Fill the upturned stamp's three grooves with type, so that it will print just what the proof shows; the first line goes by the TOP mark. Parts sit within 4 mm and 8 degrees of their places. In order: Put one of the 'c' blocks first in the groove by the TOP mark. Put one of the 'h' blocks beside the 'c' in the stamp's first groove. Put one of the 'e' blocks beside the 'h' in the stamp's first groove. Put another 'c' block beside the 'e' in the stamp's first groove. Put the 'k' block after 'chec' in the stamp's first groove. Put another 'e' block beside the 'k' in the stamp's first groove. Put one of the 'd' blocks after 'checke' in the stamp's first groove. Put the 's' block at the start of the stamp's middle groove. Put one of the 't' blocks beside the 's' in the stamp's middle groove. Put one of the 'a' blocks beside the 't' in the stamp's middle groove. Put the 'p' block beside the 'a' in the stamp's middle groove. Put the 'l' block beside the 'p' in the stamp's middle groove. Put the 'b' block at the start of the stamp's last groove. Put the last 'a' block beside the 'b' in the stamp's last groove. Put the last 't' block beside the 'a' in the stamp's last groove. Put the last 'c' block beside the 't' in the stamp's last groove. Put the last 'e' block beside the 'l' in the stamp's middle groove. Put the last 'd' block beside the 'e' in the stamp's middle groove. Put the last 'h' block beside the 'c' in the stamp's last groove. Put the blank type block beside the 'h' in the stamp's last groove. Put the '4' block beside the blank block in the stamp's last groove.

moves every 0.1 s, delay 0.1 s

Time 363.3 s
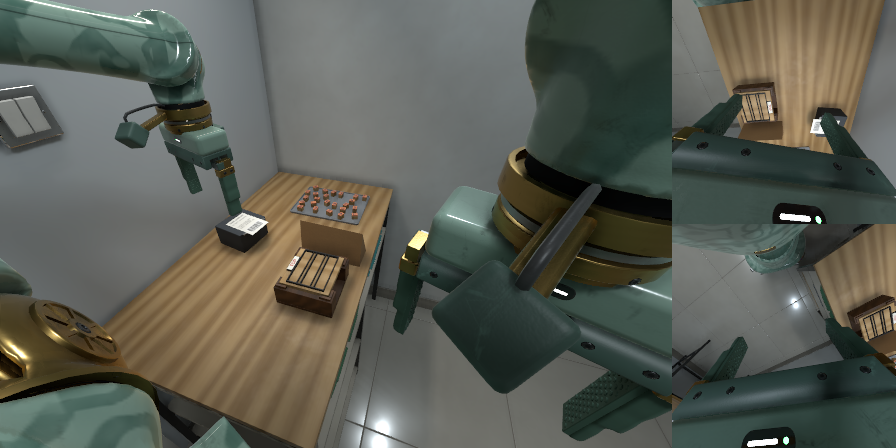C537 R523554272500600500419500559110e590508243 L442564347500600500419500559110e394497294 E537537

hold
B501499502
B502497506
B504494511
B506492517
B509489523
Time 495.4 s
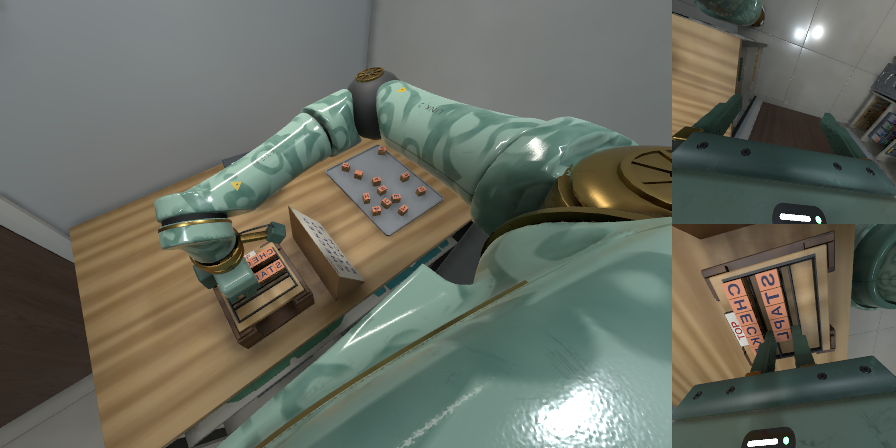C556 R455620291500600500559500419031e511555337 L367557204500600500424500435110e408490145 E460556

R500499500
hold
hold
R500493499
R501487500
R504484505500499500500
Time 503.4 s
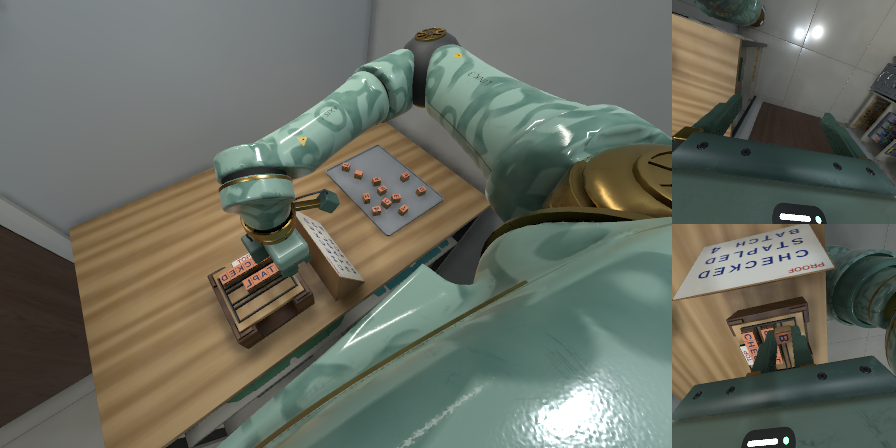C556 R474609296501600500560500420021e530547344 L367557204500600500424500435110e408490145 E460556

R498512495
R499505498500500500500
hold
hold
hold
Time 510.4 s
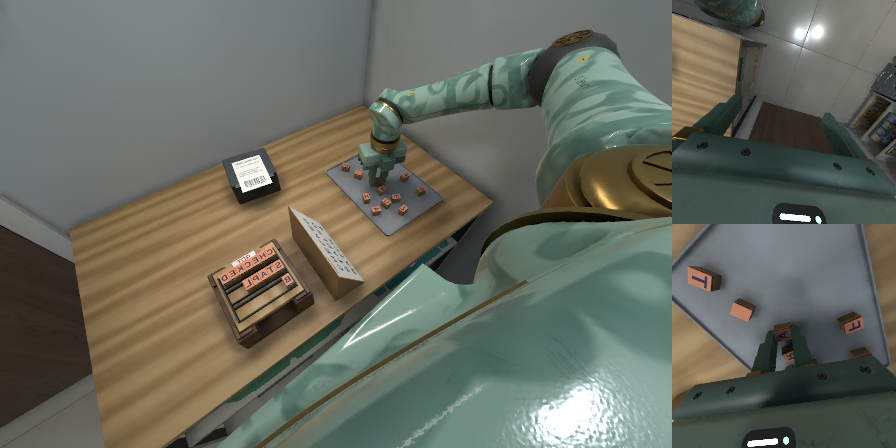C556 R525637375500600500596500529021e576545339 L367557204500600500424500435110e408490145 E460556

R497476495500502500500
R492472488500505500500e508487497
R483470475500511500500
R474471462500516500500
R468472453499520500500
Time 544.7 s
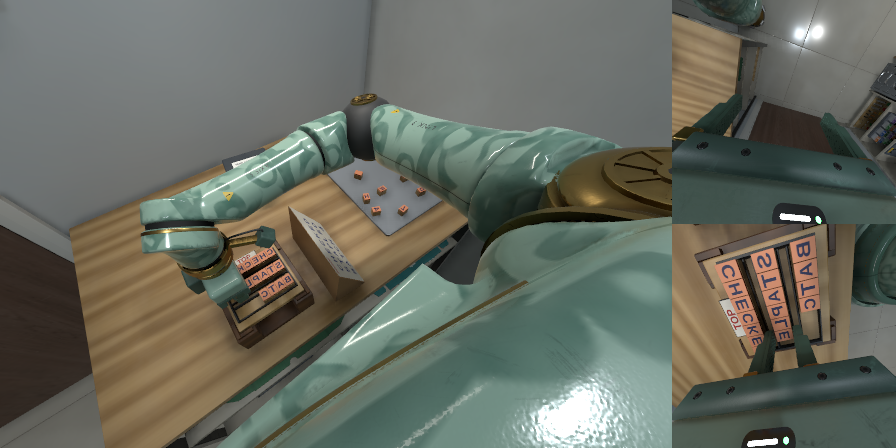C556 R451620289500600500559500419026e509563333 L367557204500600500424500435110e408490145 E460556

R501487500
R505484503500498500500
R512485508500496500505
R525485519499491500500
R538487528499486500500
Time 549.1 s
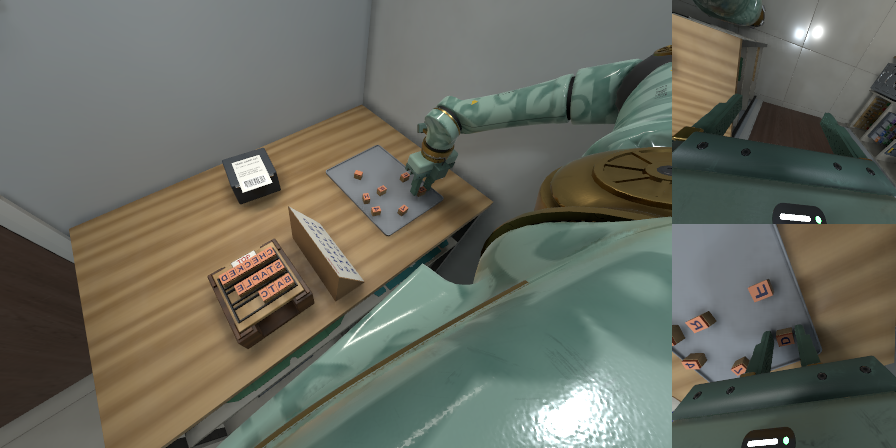C556 R554638368500600500591500541031e597542325 L367557204500600500424500435110e408490145 E460556

hold
hold
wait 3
R500492500
R500483499
R495477496500498500500
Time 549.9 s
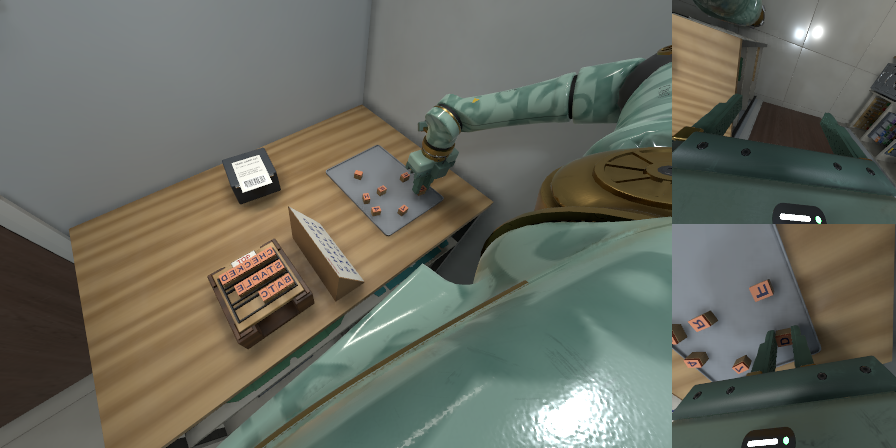C556 R554636368500600500591500541021e598542325 L367557204500600500424500435110e408490145 E460556

R488474491500494500500
R474473481499488500500
R461474471499482500500
R453476464499478500500
R450478461500476500500
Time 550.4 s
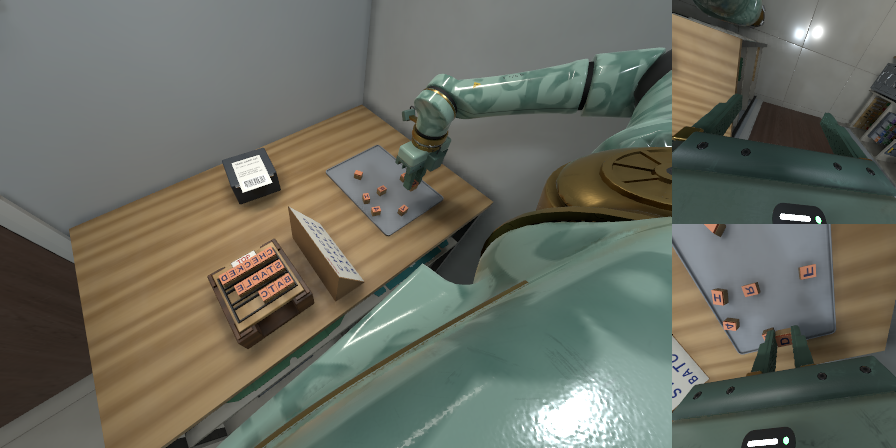C556 R541622359500600500581499559021e600540323 L367557204500600500424500435110e408490145 E460556

R449479461499475501500
R448480461499475501500
R448481462499476500500e467506525
R448481461500476500500e458505527
R448482461500475500500e452501528
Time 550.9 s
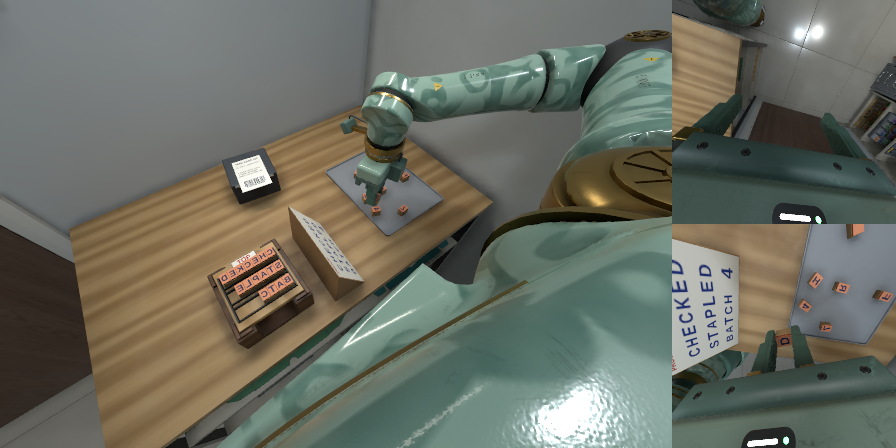C556 R514611338500600500547500588021e588543332 L366557204499600500424500435110e408490145 E460556

R449486461499475500500e445502526
R449491462499476500500
R449496462499476501500
R449499461499476501500
R449500462500476501500
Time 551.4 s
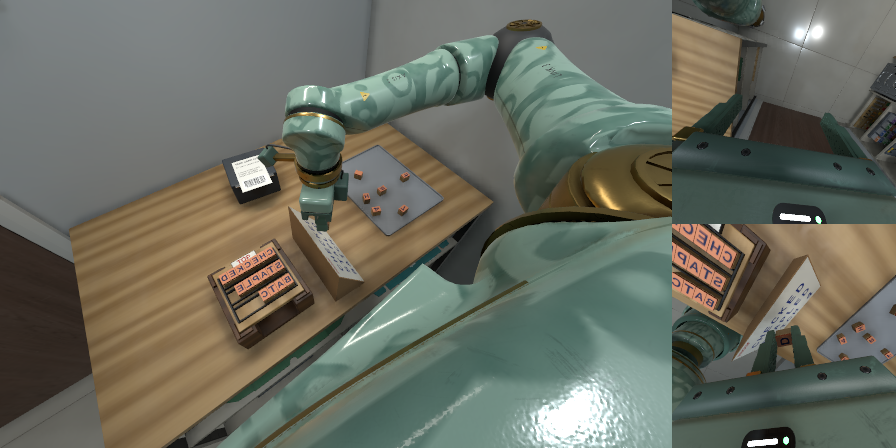C556 R487606317500600500504500600021e558544345 L367557204499600500424500435110e408490145 E460556

R448500462500476501500
R448501462500476501500
R449504462499476501500
R451507463499476501500
R456509467499479501500
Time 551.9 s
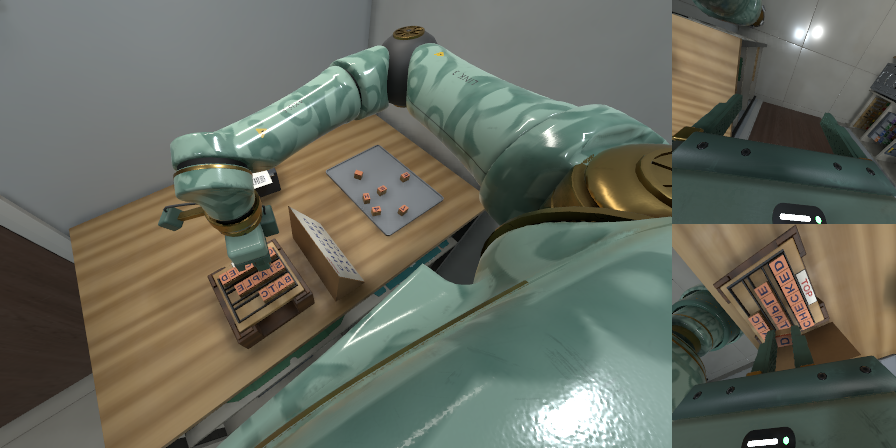C556 R461607297500600500461500592021e521545343 L367557204499600500424500435110e408490145 E460556

R464510474500484501500
R477512484500490501500
R488513492500495501500
R495510498
R499504500499499500500
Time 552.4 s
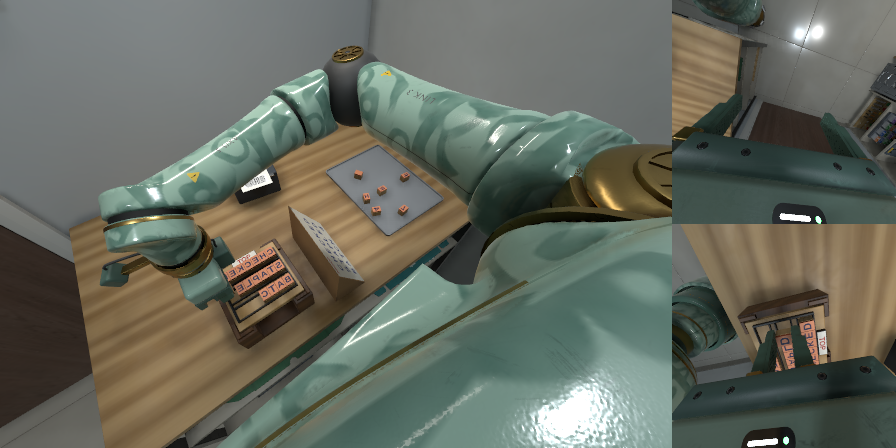C556 R447613287500600500442500581021e503548334 L367557204500600500424500435110e408490145 E460556

hold
R501500500500500500500
hold
hold
R501502500
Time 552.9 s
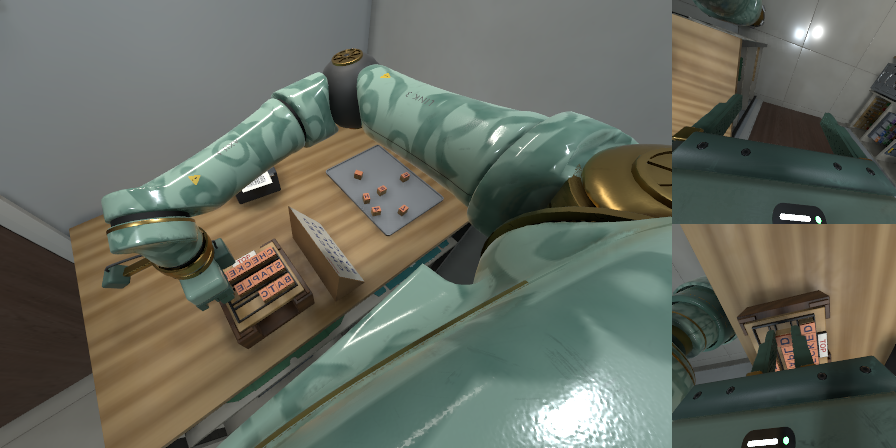C556 R447613287500600500441500581021e503548333 L367557204500600500424500435110e408490145 E460556

R501504499500501500500
R502506499
R502508500
R502508501
R502508502
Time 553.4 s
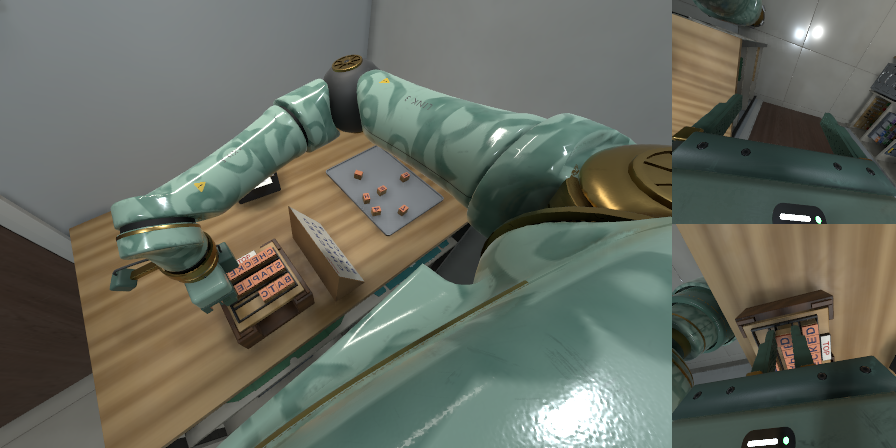C556 R448616286500600500442500581021e503550333 L367557204500600500424500435110e408490145 E460556

R502508501
R502510501
R502512501
R502513501
R502512501
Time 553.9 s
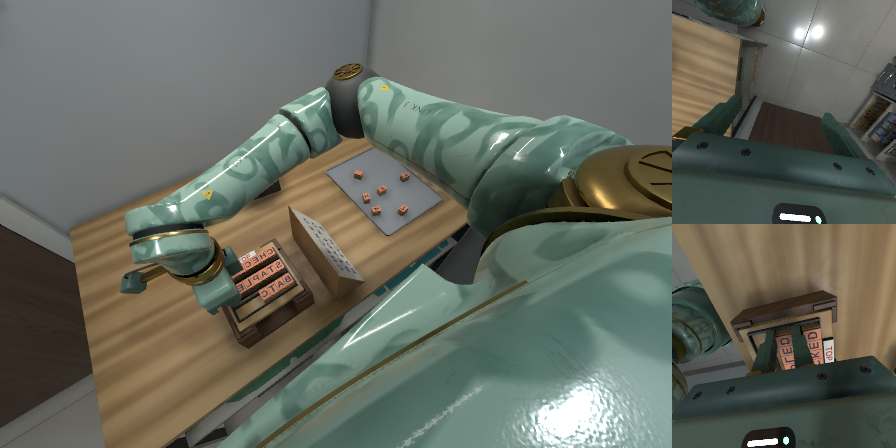C556 R448620287499600500442500581021e503552334 L367557204500600500424500435110e408490146 E460556

hold
hold
hold
R501506500
R500501500500500499510
R500499500500500499505
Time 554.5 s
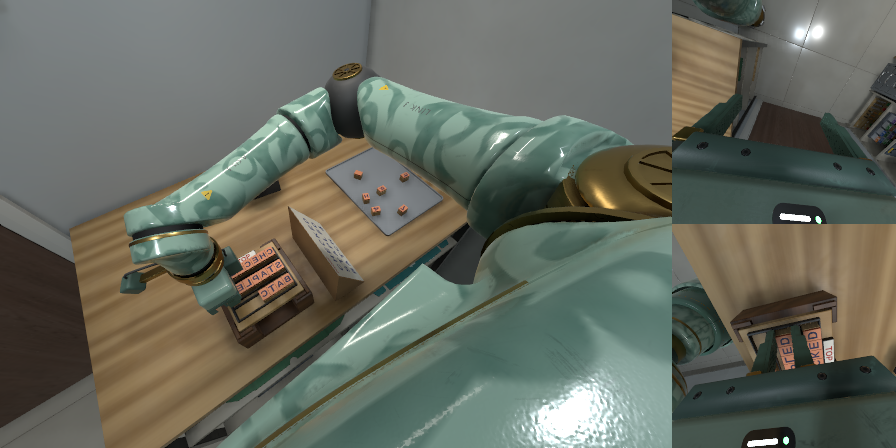C556 R448620287499600500442500581021e503552334 L367557204500600500424500435110e407490146 E460556

R500499500500500500500
hold
hold
hold
hold
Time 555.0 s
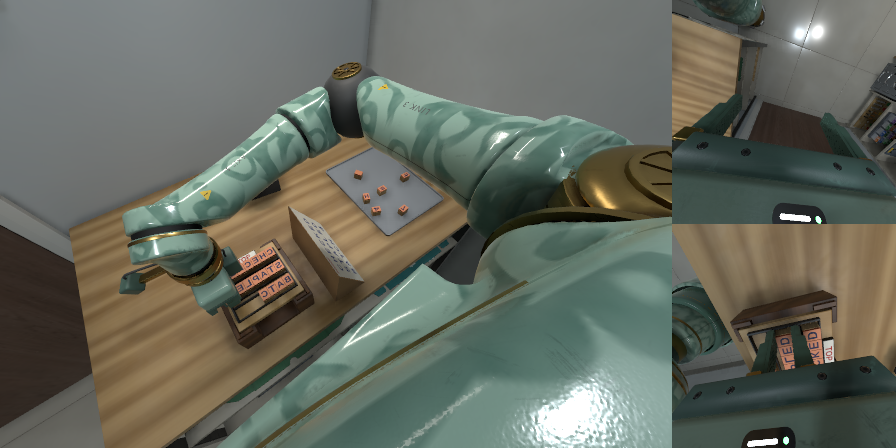C556 R448620287500600500442500581022e503552333 L367557204500600500424500435110e408490145 E460556

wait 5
R501501499
hold
R501500500
hold
hold
R500493500
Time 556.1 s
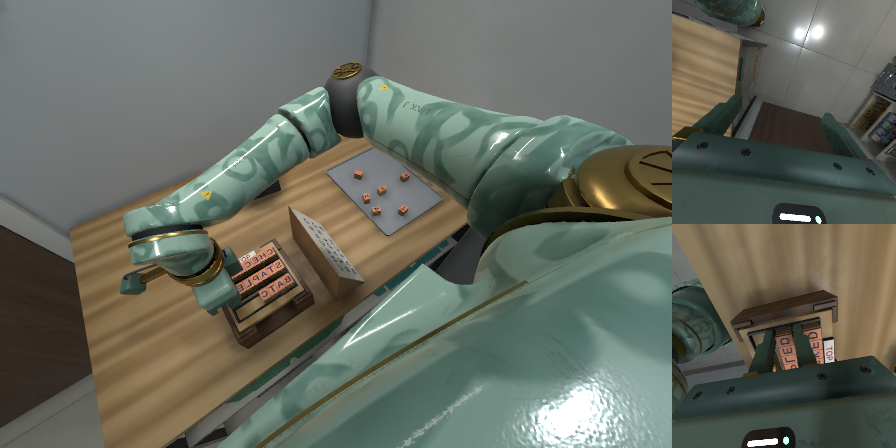C556 R448620287500600500442500581026e503552333 L367557204500600500424500435110e408490145 E460556

R501487500
R504484504500501500500
R510485510500502500505
R521485522500503500500
R531487533500505500500
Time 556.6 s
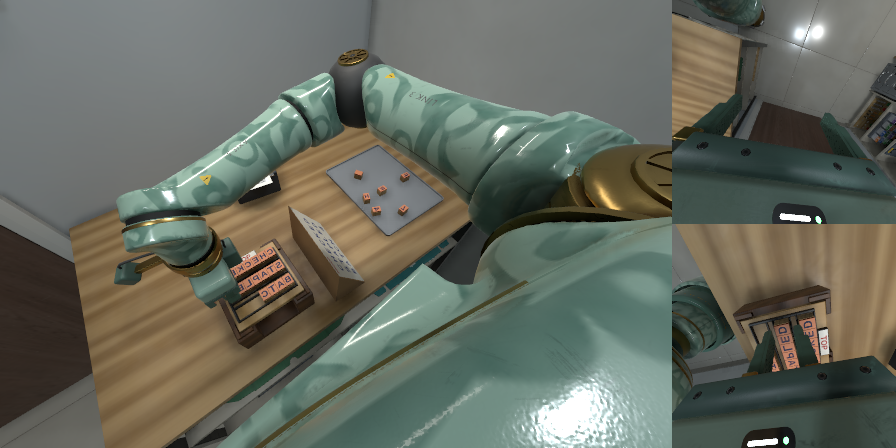C556 R450614289500600500443500582031e506548335 L367557204500600500424500435110e408490146 E460556

R537489540500507500500e551493521
R541491543500508499500
R542495543500508499500
R541499543500507500500
R541500543500507500500
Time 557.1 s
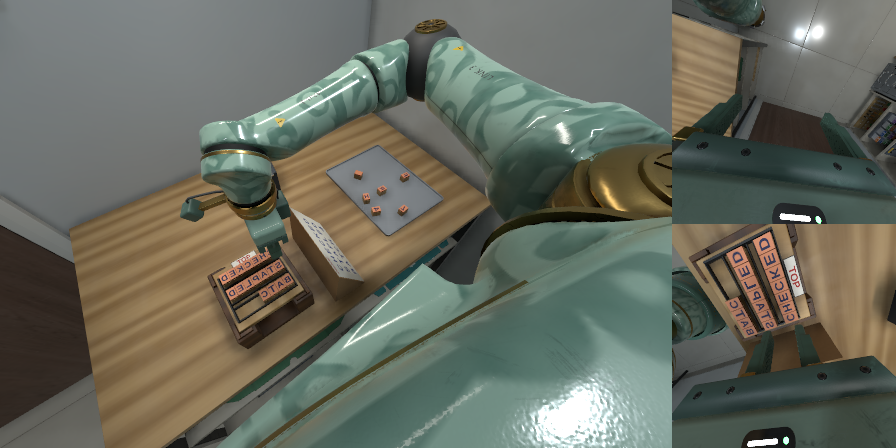C556 R469609309500600500453500588031e532544345 L367557204500600500424500435110e408490145 E460556

R541500544500508499500
R541500544500508499500
R541502544500507499500
R541509543500507499500
R541518544501508500500
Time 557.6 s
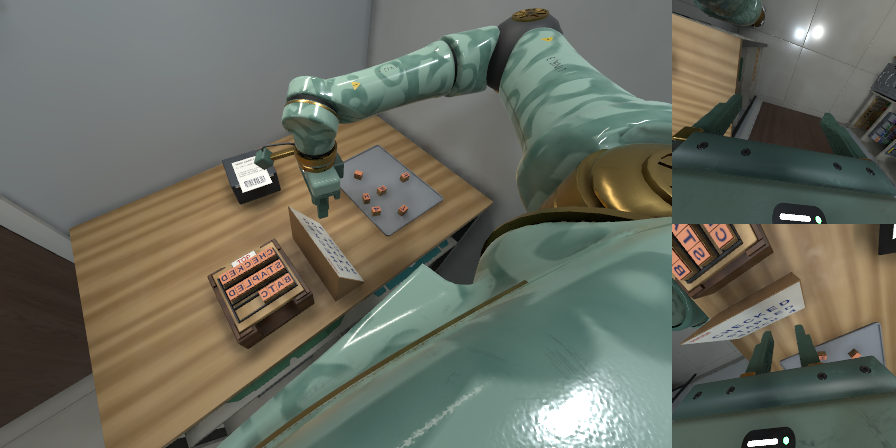C556 R490609333500600499465501594031e561541344 L367557204500600500424500435110e408490145 E460556

R541524543501508500500
R539525542501507500500
R534526537500506499500
R528528529500505499500
R518530519501503500500
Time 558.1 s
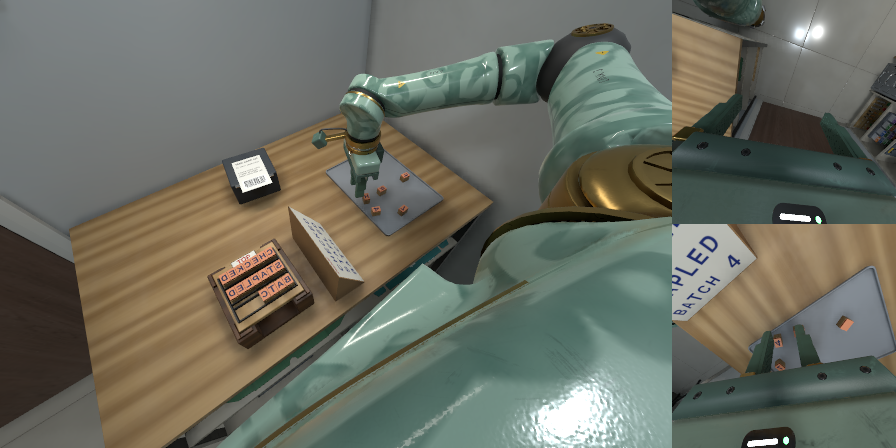C556 R510621355500600499478501598031e578544338 L367557204500600500424500435110e407490145 E460556

R509528510501502500500
R503519503
hold
hold
R500499500
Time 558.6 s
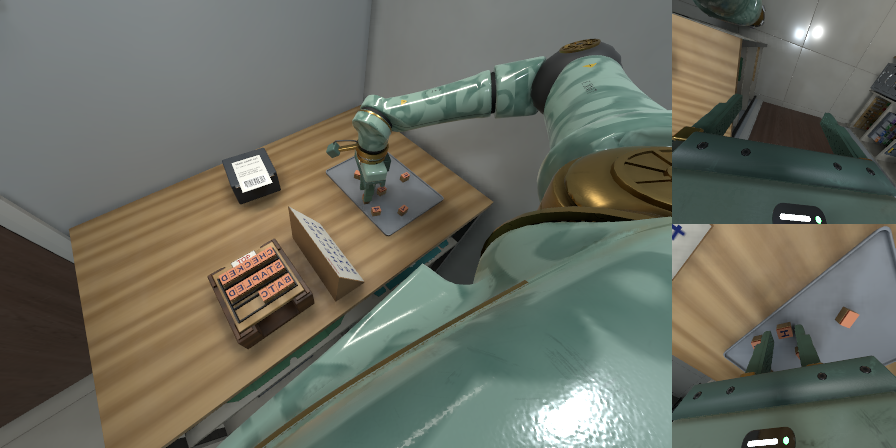C556 R516633360500600500481501598031e578547338 L367557204500600500424500435110e408490145 E460556

R500500500
hold
hold
R500502500500499500500
R500504500
R500507500500499500500
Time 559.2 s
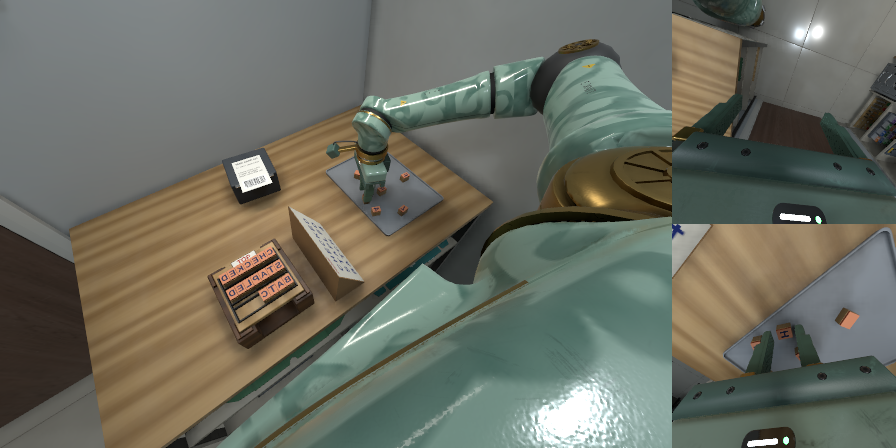C556 R515633361500600500481500598031e578547338 L367557204500600500424500435110e408490145 E460556

R501509500
R501509499
R501506500
R500503500
hold
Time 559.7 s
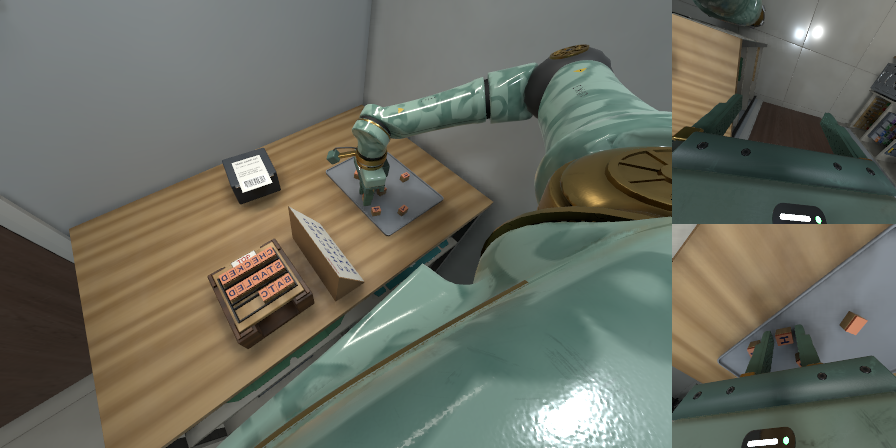C556 R516637361500600500480500598031e577549338 L367557204500600500424500435110e408490145 E460556

hold
R500499500500500500469
hold
hold
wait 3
R500492499
